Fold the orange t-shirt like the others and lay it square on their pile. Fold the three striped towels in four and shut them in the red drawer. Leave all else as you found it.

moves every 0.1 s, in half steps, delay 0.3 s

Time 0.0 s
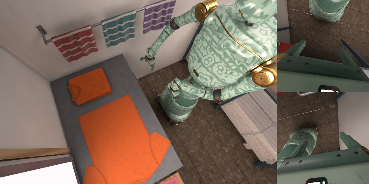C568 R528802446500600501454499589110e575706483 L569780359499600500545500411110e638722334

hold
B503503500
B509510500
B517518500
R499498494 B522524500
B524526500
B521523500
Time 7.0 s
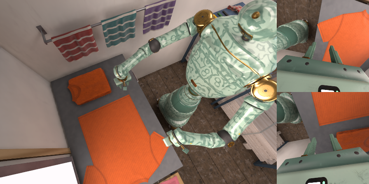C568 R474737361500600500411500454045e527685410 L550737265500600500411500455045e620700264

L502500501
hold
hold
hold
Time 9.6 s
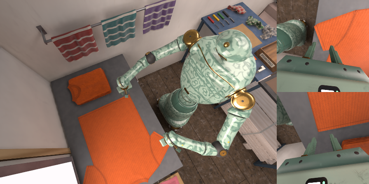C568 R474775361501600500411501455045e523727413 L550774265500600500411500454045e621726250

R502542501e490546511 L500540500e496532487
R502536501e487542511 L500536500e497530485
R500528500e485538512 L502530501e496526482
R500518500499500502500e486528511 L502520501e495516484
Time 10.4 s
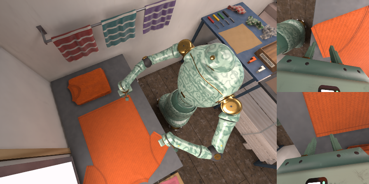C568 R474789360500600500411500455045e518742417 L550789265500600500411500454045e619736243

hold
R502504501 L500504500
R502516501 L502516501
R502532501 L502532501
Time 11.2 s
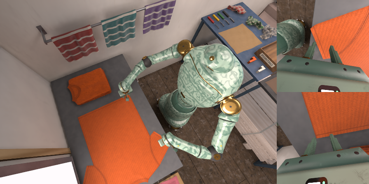C568 R474794361500600500411500455045e519744417 L550794265501600500411501454045e620739245

R501522498 L502524501
hold
R499498502500500500500
hold
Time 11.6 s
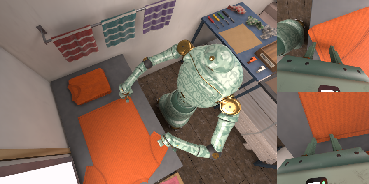C568 R474802360500600500411500455045e521747416 L551802265500600500411500454045e621742246

R502500501
hold
L500498500
L499498502
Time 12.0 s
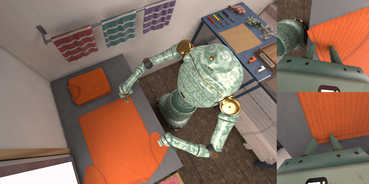C568 R474802360500600500411500455045e521747416 L551802265500600500411500454045e621742246

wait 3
R500500500
R500502500 L500502500
R500504500 L500504500
R502504501 L502504501
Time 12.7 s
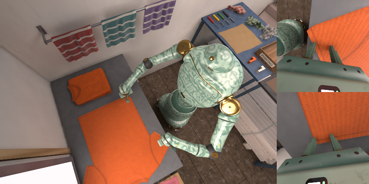C568 R474802361500600500411500455045e521747416 L550802265500600500411500454045e621742246

R502504501 L502504501
R502504501 L502506501
R500504500
R500506500
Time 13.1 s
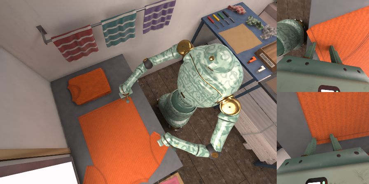C568 R474803361500600500411500455045e521747415 L550803265500600500411500454045e621743247

hold
hold
R502504501501500498494 L500506500500500500494
hold
R500506500500500500497
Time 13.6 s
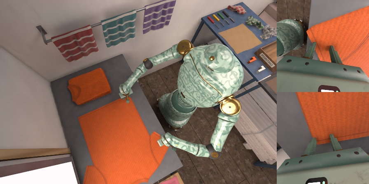C568 R474804361500600500411500455045e521747415 L550803265499600500411499454045e621743247

L503504499498500499497
hold
hold
R502506501501500498496 L500506500501500498495
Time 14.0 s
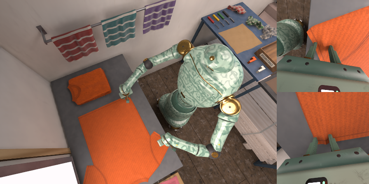C568 R474804361500600500411500455037e521747415 L550803265499600500411499454037e620743247

R502504501
R502504501500500500497
R502506501 L503504499
R502506501501500498495 L503504499500500500494
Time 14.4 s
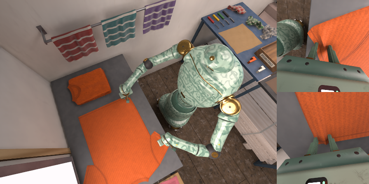C568 R474804360500600500411500455033e521747415 L550803265500600500411500454032e620743247

hold
L500504500500500500497
hold
R502506501500500500493 L500506500500500500495
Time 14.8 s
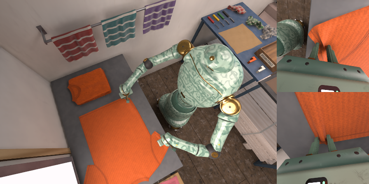C568 R474804360500600500411500455026e521747415 L550803265500600500411500454027e620743247

hold
hold
L502504501
R502506501501500498494 L502504501500500500494
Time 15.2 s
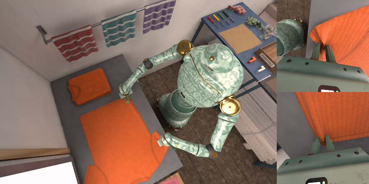C568 R474804360500600500411500454019e521747415 L550803265500600500411500454020e620743247

hold
R502506501501500498497 L501506498500500500497
hold
R501504503500500500496 L503506499498500499497
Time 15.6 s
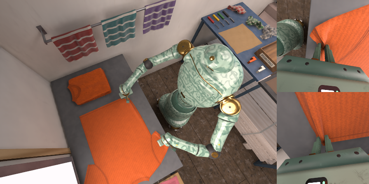C568 R474804360500600500411500454014e521747415 L550803265499600500411500454014e620743247

R502506501
L502504501500500500497
hold
L501506498
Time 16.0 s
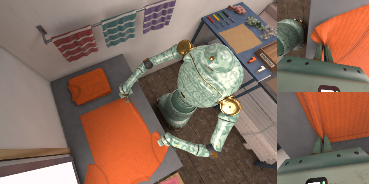C568 R474804360500600500411499454008e521747415 L550803265499600500411499454008e620743247

hold
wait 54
R513492509501500498500 L513492505499500497500
R527480517 L526480511
R533478519501500498495 L534480517
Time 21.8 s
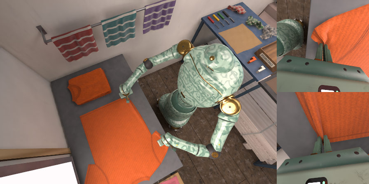C568 R474804360500600500411500454008e521747415 L550803265499600500411499454004e621743247

R537488519 L537488519
R538494518 L537496519
R539496520 L537496519
R540496523 L541494521
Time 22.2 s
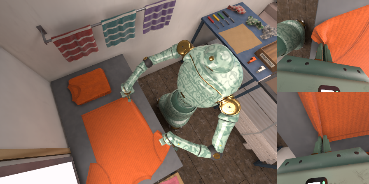C568 R480800363500600500411501454004e522748423 L556800268500600500411500454004e625741244

R541498521 L541496521
R527500514 L527500514
L509500505
hold
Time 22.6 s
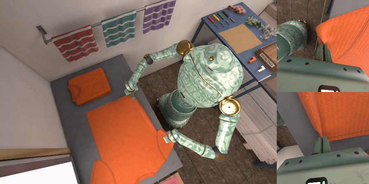C568 R488800368500600500411501454004e524749431 L564799272500600500411500454004e631740243

hold
hold
hold
hold
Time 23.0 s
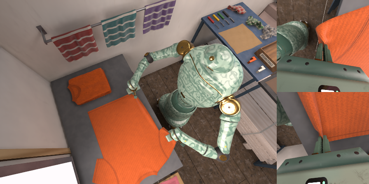C568 R490800369501600501411501454004e524749432 L566799273500600500411500454004e632740242

hold
R504498502 L504500502
R521498511 L520498510
R539498520 L539498520
R550496526 L550496526
R551498527 L551498527
R551500528 L553498528
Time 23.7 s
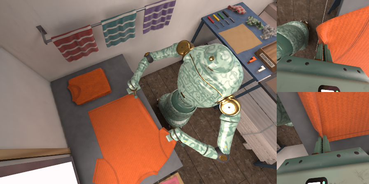C568 R493800370501600501411501454004e525750435 L569799274500600500411500454004e634739242

R555500529 L555498529
R559498530e520502540 L557498529
R560498531 L560500531
R561500534 L564500533
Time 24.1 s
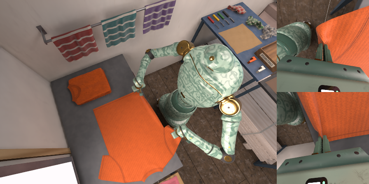C568 R504799376500600500411500454004e528749445 L580799280500600500411500454004e641737241

R560500531 L562498532
R537500519 L539498520
R514500507
hold
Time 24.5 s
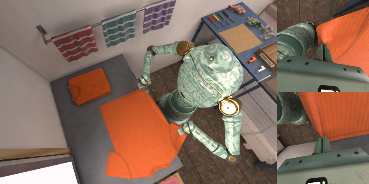C568 R517799382500600500411500454004e533748453 L593799287500600500411500454004e649736240

hold
hold
R500498500
hold
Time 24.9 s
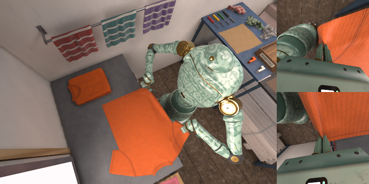C568 R520799384501600501411501454004e533748454 L596799288500600500411500454004e650736240

hold
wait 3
R498492499501500498500 L495476497
R496484498503500495500 L488454494501500498500
R494482499504500493500 L482446491
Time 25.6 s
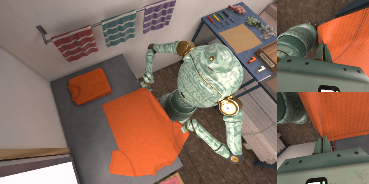C568 R520799384501600501411501454004e533748454 L596799288501600500411500454004e650736240

R492484498504500493500 L479450489
R493484496504500493500 L474450489502500496500
R493484496504500493500 L471452487
R488486496504500493500 L465456484
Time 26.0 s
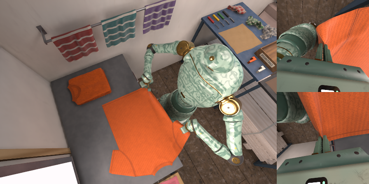C568 R519796384505600503411506454004e530746453 L593788287501600500411501454004e646731238

R489486494503500495500 L464458483501502498500
R489488494503500495500 L463462481
R488488494504500493500 L461466480501500498500
R487490495504500493500 L458470481
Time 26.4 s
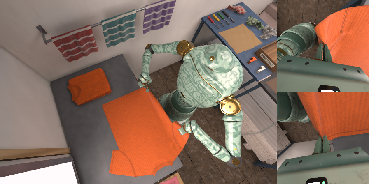C568 R517793383510599505412511455004e527744450 L585779283503600501411503455004e639727237

R485490494503500495500 L456472480501500498500
R485492494503500495500 L455476479
R485494494503500495500 L451480477501500498500
R486494493503500495500 L451484477e463502506
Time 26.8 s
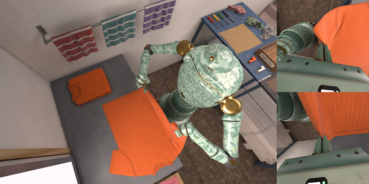C568 R514791381515599507412517455004e524742447 L577772279505600502411505455004e633724236

R486496493505500496500 L451488477
R485496494505500496500 L450492474501500498500
R485498494504500493500 L450494474
R483500493504500493500 L451498477
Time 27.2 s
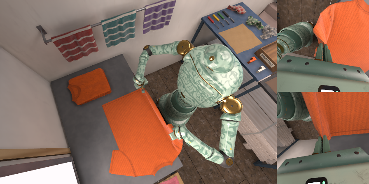C568 R510790380519598510413521456004e522741443 L566768274506600503411507455004e625724237

R483500493503500495500 L451502477500500500500
R486500493503500495500 L450506474
R485504494503500495500 L451510477501500498500
R485504494503500495500 L453514478
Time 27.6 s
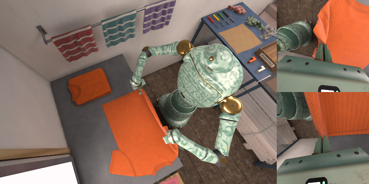C568 R507790378524596512414527456004e519740439 L555768269508600504411508455004e617724239

R486506493503500495500 L453518478e463518524
R486506493503500495500 L453522478498500499500e464522526
R488508494503500495500 L455526479
R487510495503500495500 L458530481500500500500
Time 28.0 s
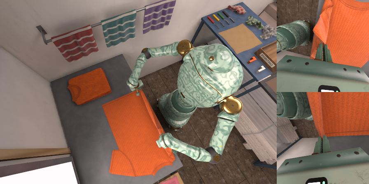C568 R503791377528595514415532457004e518739434 L544771263509599505411510455004e609726243

R487508495503500495500 L461532480
R489510494503500495500 L463536481501500498500
R489512494503500495500e500508473 L464540482
R488514496505500494500e501510471 L467544485
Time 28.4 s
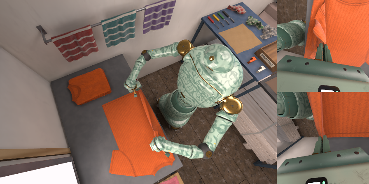C568 R500793375532593516417536458004e517740430 L534777259510599505411511455004e601730249

R490514497505500494500 L471546487500500500500
R493514496503500495500 L474548489
R493514496503500495500 L476550490500498500500
R495516497503500495500 L482552491500500500500
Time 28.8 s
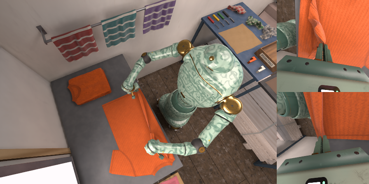C568 R498796374537591519419542459004e517741424 L527786255512599506411513456004e593733256

R496516498503500495500 L486550493498500499500
R498510499502500496500 L493532496
L498510499
hold
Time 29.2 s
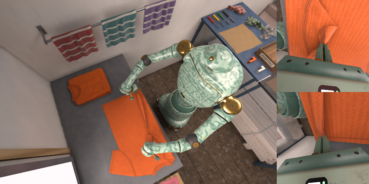C568 R497799374541589521421546460004e518742419 L523797253513599506412515455004e586735264

R502498501
L500500500
hold
R501498503
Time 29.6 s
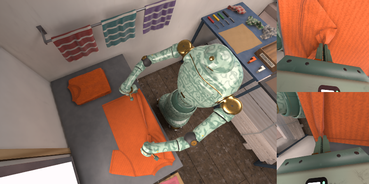C568 R496800374541589521421546460004e518742418 L522799253513599506412514455004e586735265

hold
hold
hold
R502500501497500505500 L500502500501500503500
R501502498494500512500 L500504500499500506500
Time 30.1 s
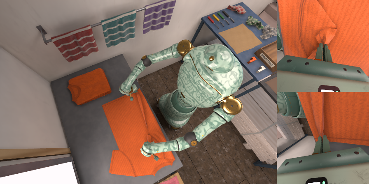C568 R496800374541589521421546460004e518742419 L522799253513599506412514455004e586735265

R501502498493500514500 L502504501498500508500
R500502500493500514516 L500502500497500505516
R500502500495500509500 L500502500
L500500500499500502500
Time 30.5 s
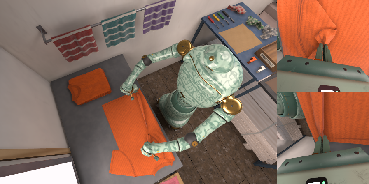C568 R496800374535592518418539458004e519744422 L522799253509599505411510455004e588737263

L502500501
hold
R502498501
L500498500
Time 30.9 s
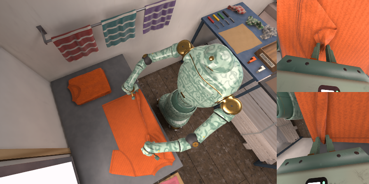C568 R496800374531594516416535458020e520745424 L522800253508600504411509455020e589737263

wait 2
R486500493495500509500 L486500488496500507500
R467502485491500518500 L471502474493500514500
R463502481487500520500 L466504471492500516500
R464502482487500520500 L466502471491500518500
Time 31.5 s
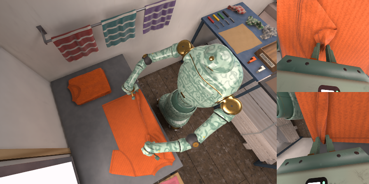C568 R496800373530594516416534457020e520745424 L522800253507600504411508455020e589737263

R466500483489500521500 L468500474491500518500
R468500483489500521500 L472500476491500518500
R470500484489500521500 L474500480491500518500
R471498487490500520500 L479498484491500518500
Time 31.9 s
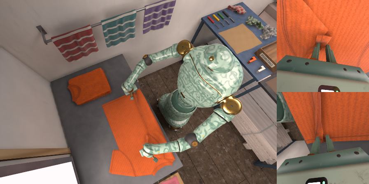C568 R488801370516598508412518455020e521747424 L514801247495600498411495455020e587736264

R474496489492500516500 L483496489493500514500
R476492490494500511500 L486494493495500509500
R480486490496500507500 L488486494496500507500
R480478492 L489478494497500505500
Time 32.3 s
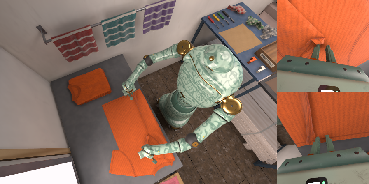C568 R481801367502600501411502454020e522749425 L509800243483598492412481456020e589737263

R481472493498500504500 L492472494497500505500
R481466493497500505500 L491468495497500505500
R484462492497500505500 L493462496497500505500
R485456494497500505500 L495458497497500505500
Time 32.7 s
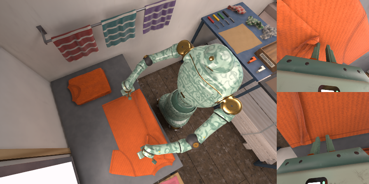C568 R477798365497600498411497455020e521747423 L506797241478597489413476456020e589736261

R487452495 L495456497497500505500
R490456497498500504500e493486496 L496456498497500505500
R494472499 L498472499
R500490500 L502490501
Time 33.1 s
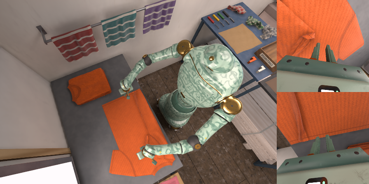C568 R473789363493600496411492455020e518743423 L505789240474596487415471457020e591734259

hold
hold
hold
hold
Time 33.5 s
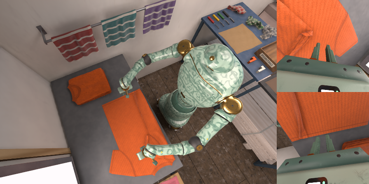C568 R472784363492600496411491455020e518742422 L504784240472595486415469457020e592733258

L500498500 B502500500
B505500500
B507500500
B508500500
B509500500
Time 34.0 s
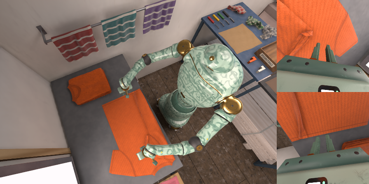C568 R471784362492600496411491455020e517742422 L504784240472595486415469457020e591733257

B511500500
B513500500
B514500500
B515500500
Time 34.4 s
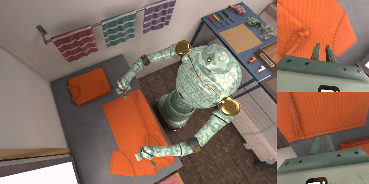C568 R468784360492600496411491455020e514742420 L500784238472595486415469457020e587733256

B517500500
B518500500
B519500500
B520500500
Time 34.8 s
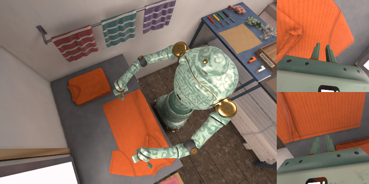C568 R462784357492600496411491455020e508742417 L494784235473595486415469457020e581733253

B521500500
B522500500
B523500500
B524500500
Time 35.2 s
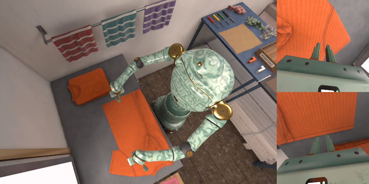C568 R454784353492600496411491455020e500742413 L487784231473595486415469457020e574733249

B524500500
B524500500
B524500500
B523500500
